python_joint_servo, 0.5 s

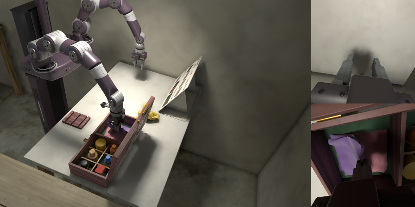R joints 11 56 20 61 7 43 -16, 558 -265 83, 1 8 -100, 1 -100 -8, 2. L joints 15 24 39 88 0 29 -105, 436 289 133, 1 0 -100, -100 0 -1, 44. Torso joints 766. Base. Camera 972 -1059 1060, -20 73 -66, 93 35 11
right.servo_j([0.186, 0.978, 0.347, 1.073, 0.115, 0.751, -0.275])
right.gripper.move(0.002)
left.servo_j([0.263, 0.419, 0.679, 1.529, 0.002, 0.505, -1.836])
left.gripper.move(0.044)
torso.move(0.766)
base.move(0.000, 0.000, 0.000)

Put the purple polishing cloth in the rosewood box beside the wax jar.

right.servo_j([0.265, 1.054, 0.329, 1.005, 0.260, 0.807, -0.456])
right.gripper.move(0.000)
